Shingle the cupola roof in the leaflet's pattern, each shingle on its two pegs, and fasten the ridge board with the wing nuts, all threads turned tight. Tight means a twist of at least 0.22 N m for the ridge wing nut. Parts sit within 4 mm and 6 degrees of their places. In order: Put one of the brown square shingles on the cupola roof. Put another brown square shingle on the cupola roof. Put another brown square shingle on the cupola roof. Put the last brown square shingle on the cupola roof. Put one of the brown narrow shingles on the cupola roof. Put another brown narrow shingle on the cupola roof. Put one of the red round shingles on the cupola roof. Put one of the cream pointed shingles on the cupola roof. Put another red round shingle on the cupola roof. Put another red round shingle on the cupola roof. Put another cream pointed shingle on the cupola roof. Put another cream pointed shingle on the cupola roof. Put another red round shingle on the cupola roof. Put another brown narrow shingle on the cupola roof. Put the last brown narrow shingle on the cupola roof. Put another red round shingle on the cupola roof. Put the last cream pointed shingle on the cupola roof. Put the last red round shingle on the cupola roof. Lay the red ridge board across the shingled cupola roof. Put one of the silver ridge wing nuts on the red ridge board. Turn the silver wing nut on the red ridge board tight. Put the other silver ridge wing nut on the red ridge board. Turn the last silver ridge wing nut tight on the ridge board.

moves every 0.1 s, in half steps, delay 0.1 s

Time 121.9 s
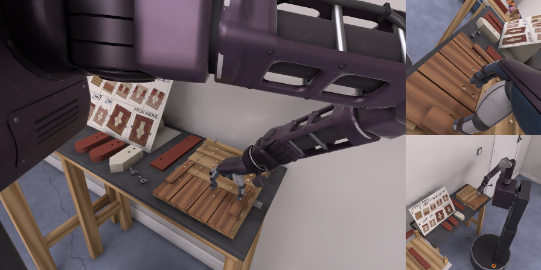C530 R520604359501600503417499556061t513502604i519575606m505576605r492534556l481534549e558511304

R396498553e492532576
R399498553500502500500
R398500552
R398500555500504500500
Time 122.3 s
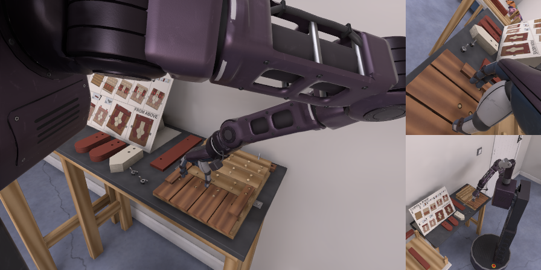C530 R499603370501600502417500556061t513502604i519575606m505576605r492534556l481534549e557518319

R399500553498504501500
R399498553
R402498554500502500500
R402500551500502500500
